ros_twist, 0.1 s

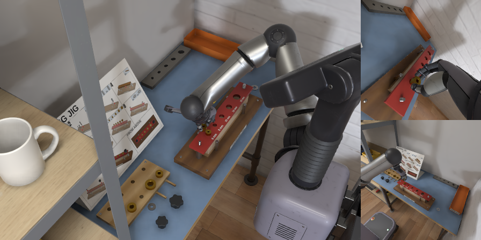R 397 -248 143, 0 0 -100, -8 -100 0, 17, tips 13 25 104, 20 54 105, 6 55 105, -8 35 48. Base. Camera 65 543 1113, 31 -59 -74, -88 -47 0

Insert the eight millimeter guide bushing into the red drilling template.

twist: {linear: {x: -0.033, y: -0.138, z: -0.034}, angular: {x: 0.02, y: 0.01, z: -0.72}}
gripper: {position: 0.002}
thumb: {thumb_x: 0.000, thumb_y: 0.000, thumb_z: 0.000}
index: {index_x: 0.000, index_y: 0.000, index_z: 0.000}
middle: {middle_x: 0.000, middle_y: 0.000, middle_z: 0.000}
ring: {ring_x: 0.000, ring_y: 0.000, ring_z: 0.000}
cmd_vel: {linear: {x: 0.000, y: 0.000}, angular: {z: 0.00}}
